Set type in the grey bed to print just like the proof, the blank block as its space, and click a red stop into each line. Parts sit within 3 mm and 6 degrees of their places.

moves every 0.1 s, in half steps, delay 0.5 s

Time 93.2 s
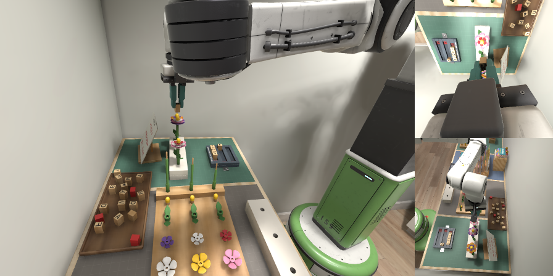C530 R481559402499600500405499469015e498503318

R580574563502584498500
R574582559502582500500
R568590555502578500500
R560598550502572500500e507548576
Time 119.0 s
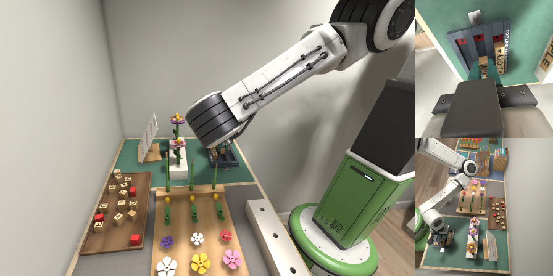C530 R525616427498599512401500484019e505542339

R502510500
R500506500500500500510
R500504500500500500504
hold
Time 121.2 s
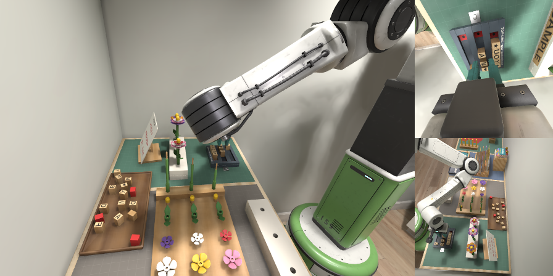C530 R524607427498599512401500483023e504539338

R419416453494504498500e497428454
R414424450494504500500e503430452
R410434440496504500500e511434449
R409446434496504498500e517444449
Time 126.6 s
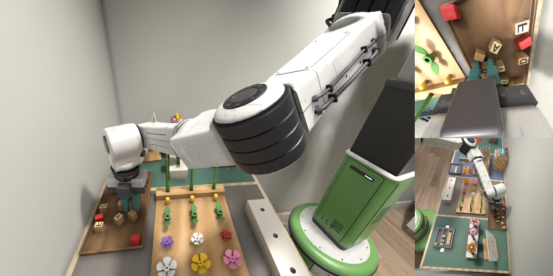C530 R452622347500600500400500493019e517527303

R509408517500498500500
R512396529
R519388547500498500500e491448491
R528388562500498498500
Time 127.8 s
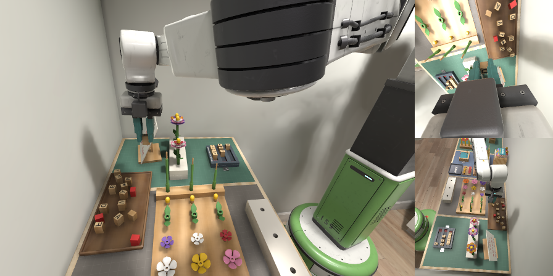C530 R462570368500600500401500490019e512502298

R600520583
R601542573
R601562563500498498500
R598574553
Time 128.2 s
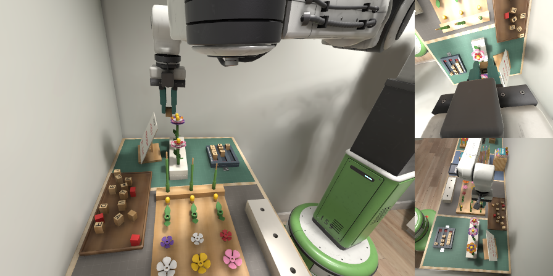C530 R476558389500600499401500487019e505495307

R591586544
R587594538
R578602533
R568608527
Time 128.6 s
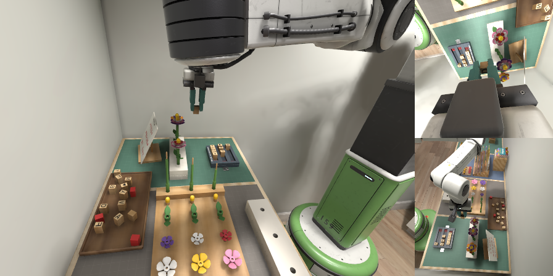C530 R497564406500600500401500485019e498499318

R550602521
R531590514
R519572507
R510556503
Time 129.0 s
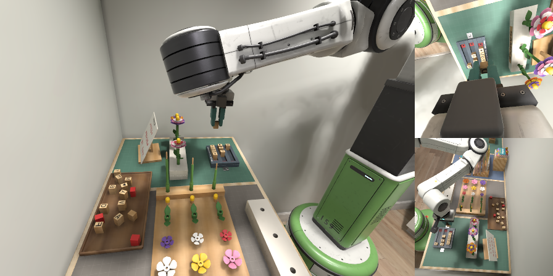C530 R514580414501600499401501484019e495514331

R504542502
R502536500
R500530500
R502524500
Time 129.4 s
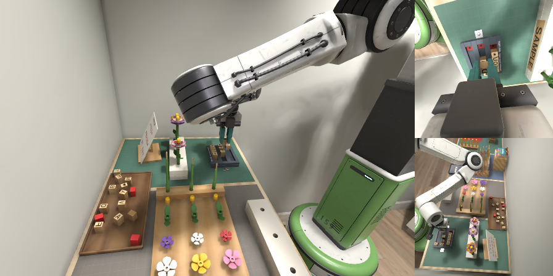C530 R525604419501600499401501484019e498529339

R500516500
R500508500
hold
R500500500
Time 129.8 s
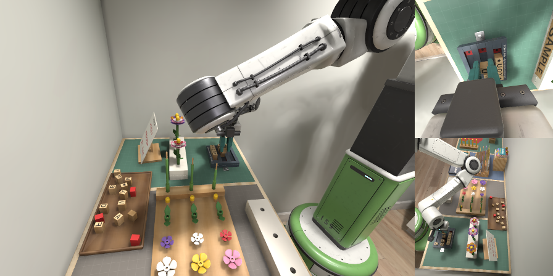C530 R526613419501600499401501484019e501535340

R500500500
hold
hold
R500502500500498502500
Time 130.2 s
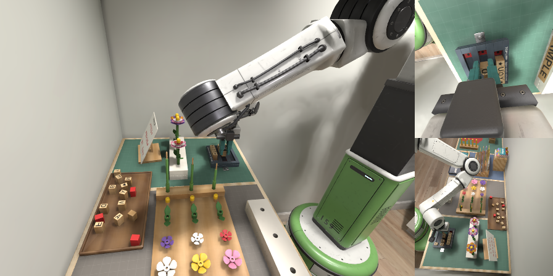C530 R526616419501600500401501484019e502536340

R500504500
R500506500
R500508502
R500512502
R500512500
R500510500
R500508502
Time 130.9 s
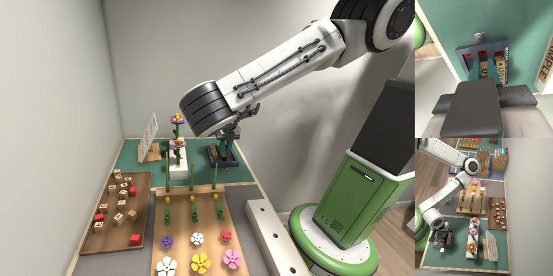C530 R526617419500600500401500483019e502537340

R498506506
R499502510
R499500512
R499500512
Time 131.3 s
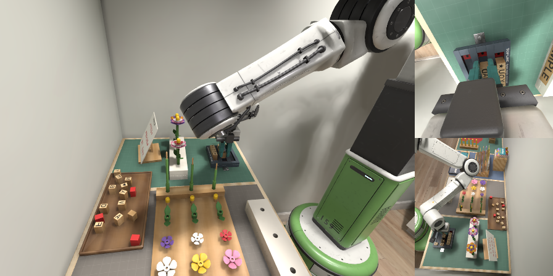C530 R526619420500600500401500483019e502538341

R499500512
R497500512
R497500510
R499500510
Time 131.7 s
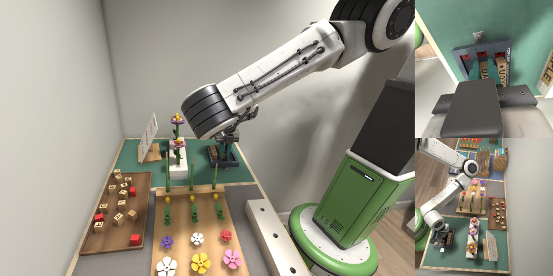C530 R526620421500600500401500483019e503539342

R499500512500500500510
R499500508500500500507
hold
hold
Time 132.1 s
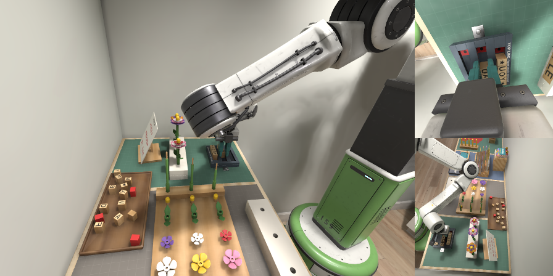C530 R526621423500600500401500483019e502539344

hold
hold
hold
hold
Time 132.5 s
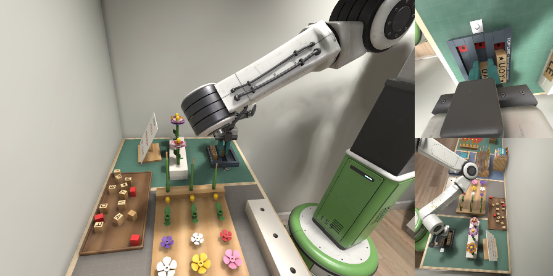C530 R525621425500600500401500483019e502539346

R502492500
R500482500
R500474500
R500466500
R496452496500502500500
R489440493e487472487
R477426482498506498500e481454479
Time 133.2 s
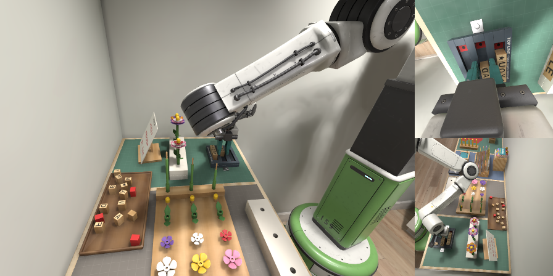C530 R526620425500600500401500483026e502539346

R464416470494512498500e476438472
R445414458492518501500
R430418447492522499500
R418428438490524499500
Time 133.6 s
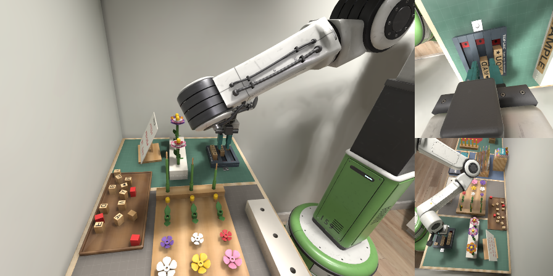C530 R525611425500600500401500484026e500536345

R411436434488526501500
R403448434488528501500
R399458435488528501500
R393472435488530503500
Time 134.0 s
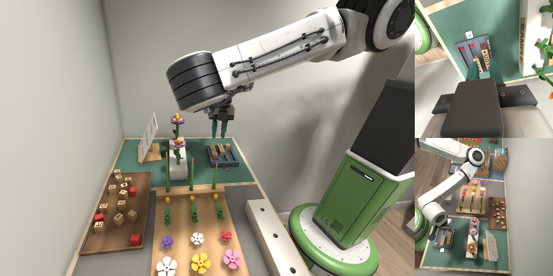C530 R516594418500600496400500494026e496523339

R389484437486532503500
R386500440486532503500e505472484
R386512446488530505500e502492496
R386526450488530507500
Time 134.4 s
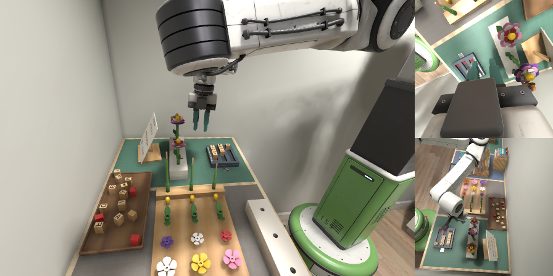C530 R496581404498599488401500514026e494504328

R387536456490530507500
R389552460490528507500
R393560463490528507500
R400572471492526507500
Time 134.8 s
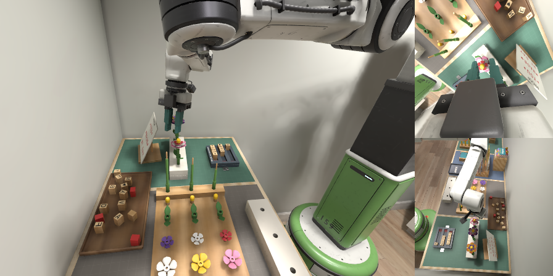C530 R475579392494598481406500533026e495494323

R410580474492524507500
R433586481494518506500
R455586489496512506500
R476574496498508504500
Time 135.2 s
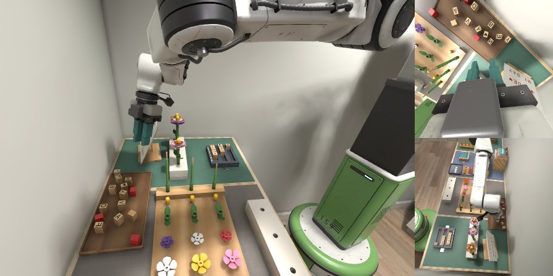C530 R448588381485596475416500554026e494496325

R488558499
R496538502
R498520502
R498506502
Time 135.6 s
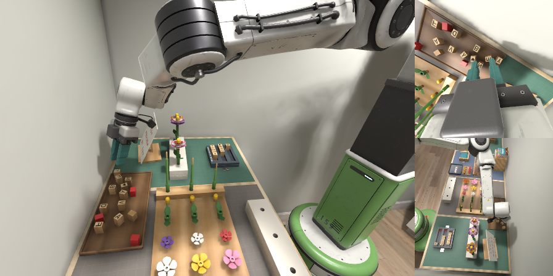C530 R431604375478594474425501566026e493505333

R500502502500502500500
hold
hold
R502500500
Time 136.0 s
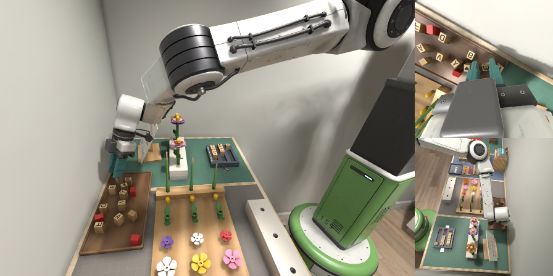C530 R428615375476593473426500568026e493514338

hold
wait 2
R500508500
R500516500
R500522500
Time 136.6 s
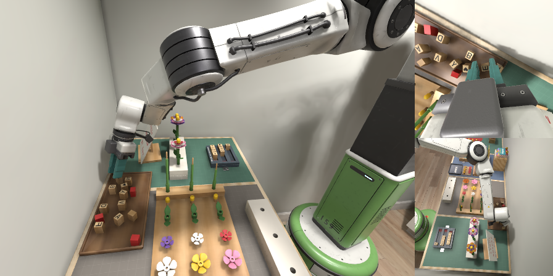C530 R428616375476593474427500568026e493515338

R500522500
R500518500
R502510500500498502488
hold
R500500500500500500500
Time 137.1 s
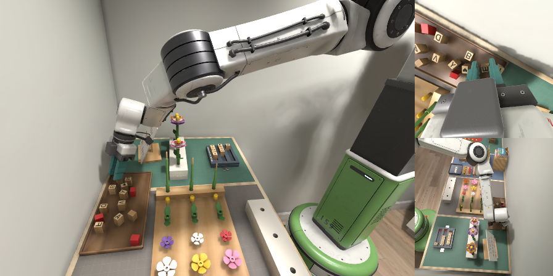C530 R428618375476593474427500568026e493516339

hold
hold
hold
hold
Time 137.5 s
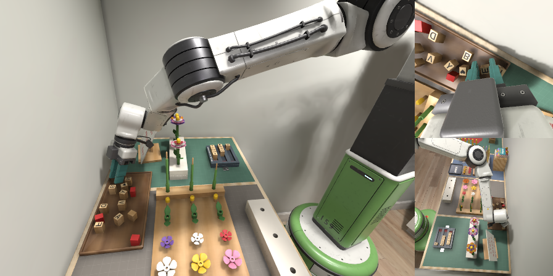C530 R428621375475593474426500568026e494519340

R500500500500500500494
hold
hold
R502488500
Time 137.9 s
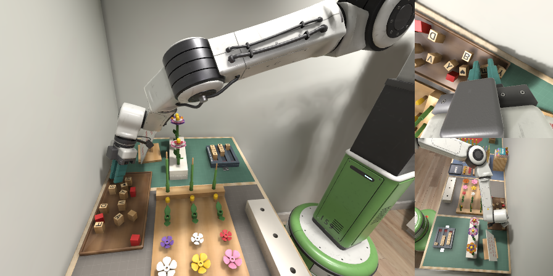C530 R428621375476593474427500568019e494519341

R502474500
R500458498
R500448500
R504434502
R510424505500498500500
R521410509500494500500
R535400516500490498500
R556394526500484498500
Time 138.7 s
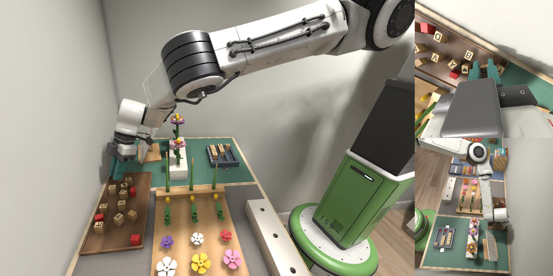C530 R428617375475593474427500568019e493515338

R575396535500480498500
R589406540500476500500e501450488
R599416543500472500500
R607430547498470498500
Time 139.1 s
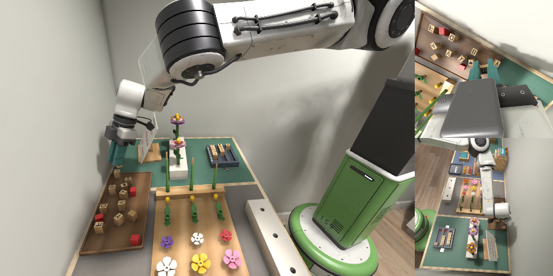C530 R431601376476593473425499567019e492504333

R612440550498470498500
R620460556500468498500
R624478558500466498500
R626500557500466498500
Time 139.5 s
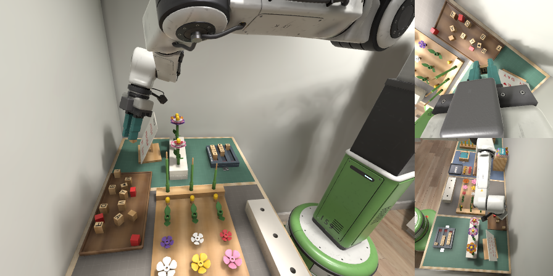C530 R445579383479593471417499556019e493491329

R624518558500466498500
R622538556500466498500
R616552554500468498500
R608568551500472500500
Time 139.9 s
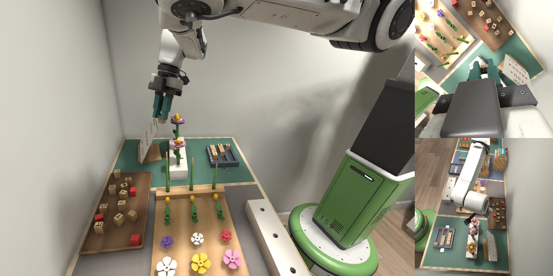C530 R468567393486593467407499537019e491485332

R601580547500474500500
R593592542502476500500
R581598539502478500500
R560596528502484500500e519584539
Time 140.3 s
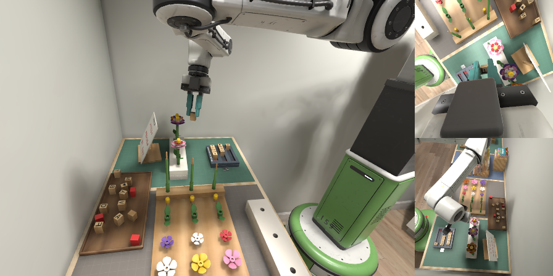C530 R491568403494593465401500516019e488490344

R539586519502490500500
R523570510500494500500
R513556507500496500500
R504544502
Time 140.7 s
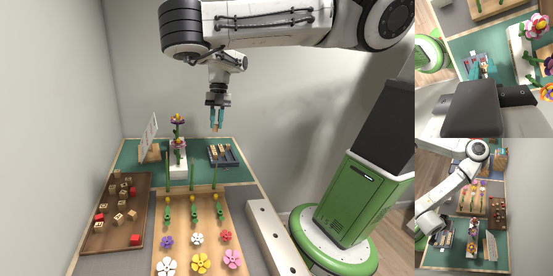C530 R516586415502593464400500494019e488505359

R502536500
R502528502
R502524500
R500516500
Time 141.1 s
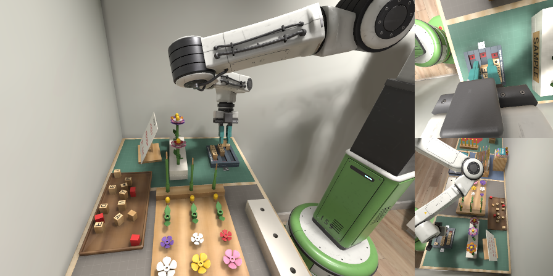C530 R526605419506593464401500485019e491520366

R500508500
R500504500
hold
hold
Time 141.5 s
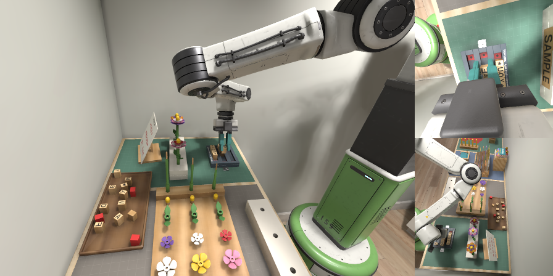C530 R527613420506593464401500484019e493525367

hold
hold
R500500500
R498504502
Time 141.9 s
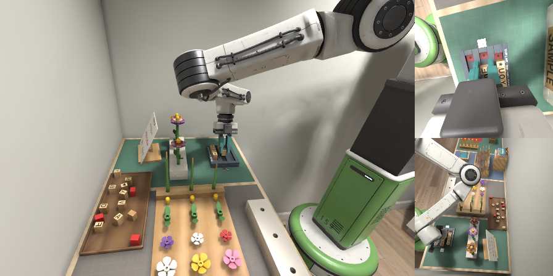C530 R527616420506593464401500484019e494526368

R498506502
R500510500
R502510500
R502512500
R500510502
R498510504
R498506506500500500510
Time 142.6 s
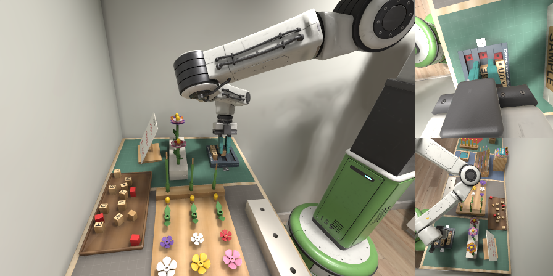C530 R526616420506593464401500484019e494526368

R500502504500500500507
R500500502
hold
hold
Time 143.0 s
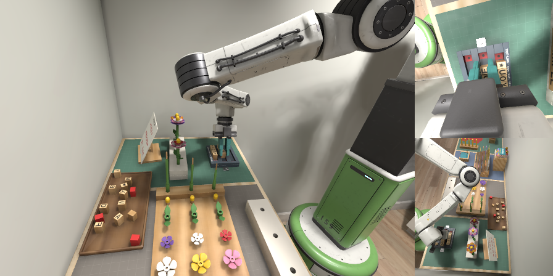C530 R526619420506593464401500484019e495528368

hold
hold
hold
R500492500
